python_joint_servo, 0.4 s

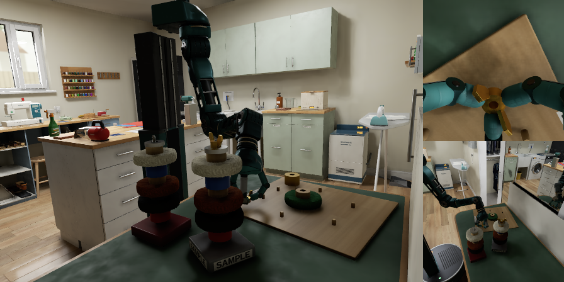R joints 44 21 85 -26 -75 -138, 385 -359 25, 0 0 -100, -8 100 0, 17, tips 0 -17 136, 15 9 136, -13 8 135. Torso joints 752. Base. Camera 585 -1089 352, -38 91 -18, 92 38 -5
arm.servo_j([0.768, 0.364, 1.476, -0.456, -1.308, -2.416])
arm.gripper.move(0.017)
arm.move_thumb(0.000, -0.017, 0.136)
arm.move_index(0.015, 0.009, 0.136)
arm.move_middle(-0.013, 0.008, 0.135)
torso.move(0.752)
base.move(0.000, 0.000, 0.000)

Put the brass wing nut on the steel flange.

arm.servo_j([0.768, 0.362, 1.470, -0.456, -1.302, -2.413])
arm.gripper.move(0.002)
arm.move_thumb(0.000, -0.011, 0.131)
arm.move_index(0.004, 0.002, 0.129)
arm.move_middle(-0.004, 0.003, 0.129)
torso.move(0.797)
